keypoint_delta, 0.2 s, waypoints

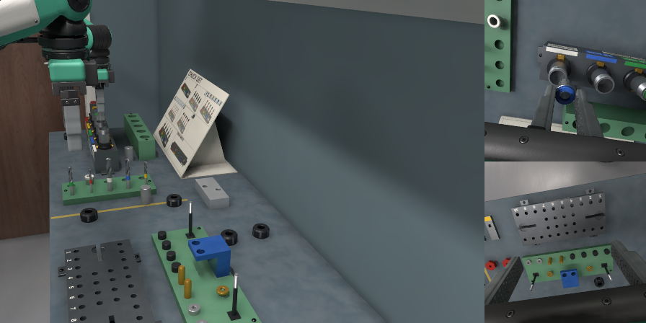R -266 234 670, 0 100 0, -40 0 92, 110. L -418 366 1291, 0 100 0, -38 0 92, 24. Base. Camera 568, 2 38 93, 100 -6 0

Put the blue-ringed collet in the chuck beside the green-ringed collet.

R500500500500500501500500501 L486493542507499479489500524 B500500500
